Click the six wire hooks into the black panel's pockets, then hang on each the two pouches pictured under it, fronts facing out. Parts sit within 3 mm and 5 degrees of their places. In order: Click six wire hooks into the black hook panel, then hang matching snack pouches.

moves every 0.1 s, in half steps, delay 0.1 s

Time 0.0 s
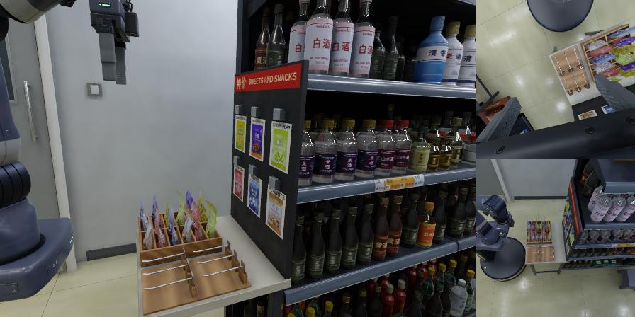C513 R443494377500600500474500596110e365462392

hold
B501501506
B503503520
B505506533
B506506536
B505504527
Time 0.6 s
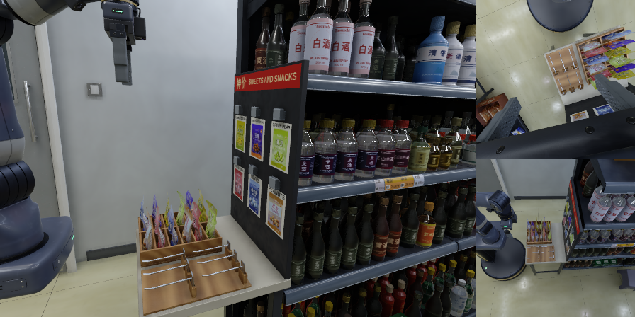C513 R445494387500600500466500594110e366462396

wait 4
R500500500
hold
hold
R500498500
R500490500e500490500
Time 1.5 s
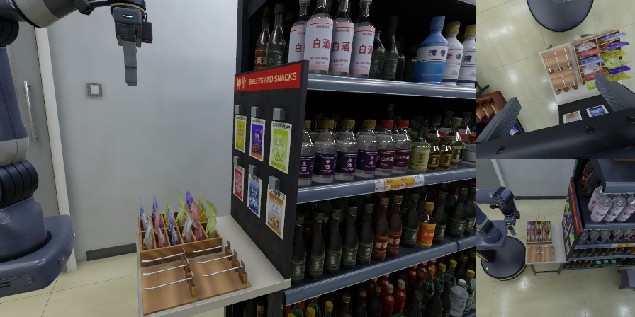C513 R445494390500600500464500593110e366462397

R498476499e500476500
R498464499e500464500
R500456500e503460500
R501448498e504458501
R501450498e503458500
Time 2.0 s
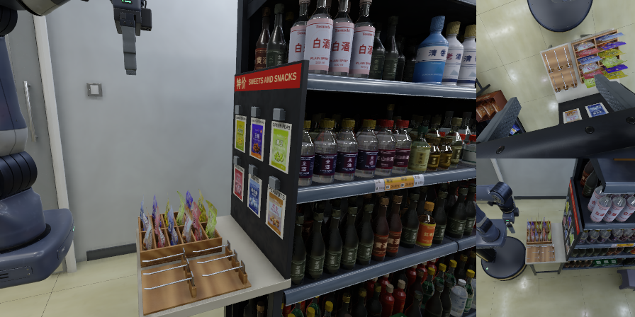C513 R445485390500600500464500593110e367453397

R498456499e500458500
R497460500e497458500
R498460499e500458500
R500456500e500458500
R500458500e500458500
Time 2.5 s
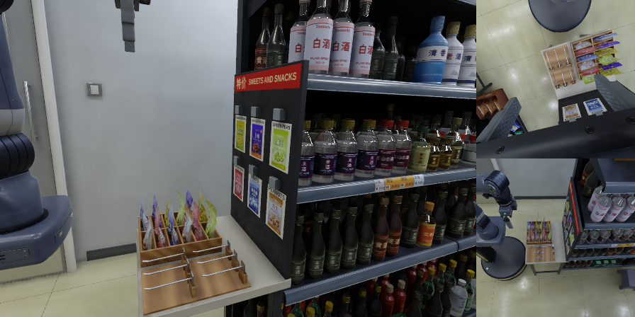C513 R445473390500600500464500593110e367441397

R500460500e500460500
R500458500e500460500
R498462499e500460500
R498460499e500460500
R501466498e497460500
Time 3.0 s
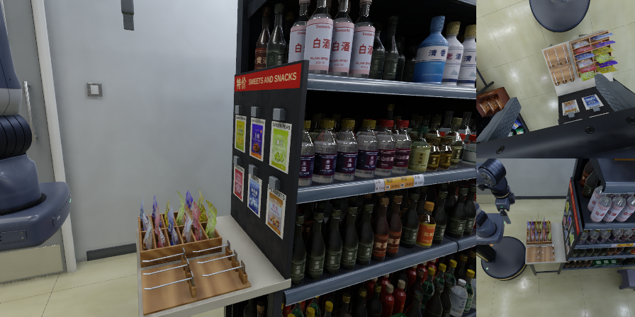C513 R445463390500600500464500593110e367432397

R501478498e496464499
Re496480499
hold
R500498500
hold
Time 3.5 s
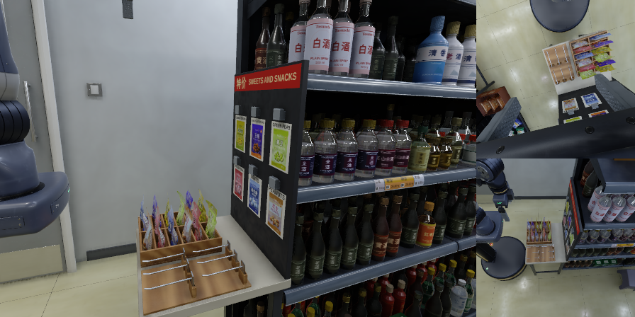C513 R445458389500600500464500593110e366425397

hold
R507520505502500497497
R516544511503500492490
R527566517504498488500
R534582521505498486493
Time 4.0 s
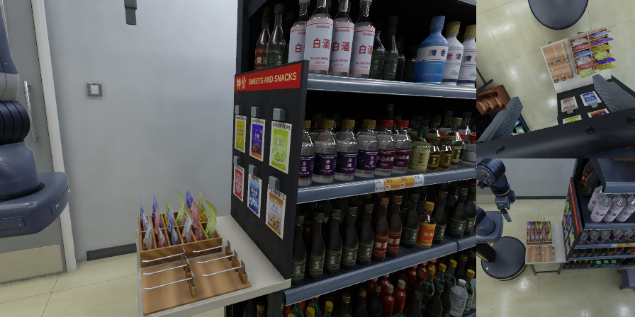C513 R448465391504600501464500593100e364425397

R537588524506498485500
R537592524507498483494
R537592524507498483500
R539592525507498483493
R539592525507498483500
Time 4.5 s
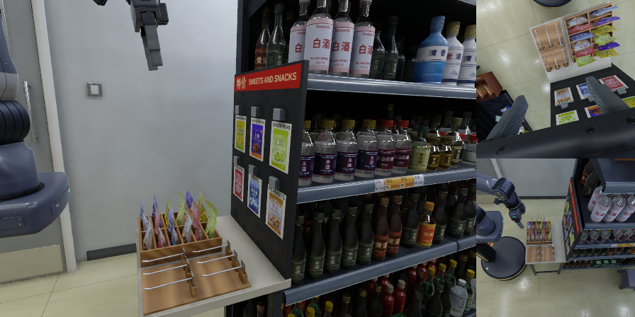C513 R458490398518598507462500592083e365425397

R537592524507498483494
R538594522507498483500
R538592522507498483493
R539592525507498483500
R539592525507498483494
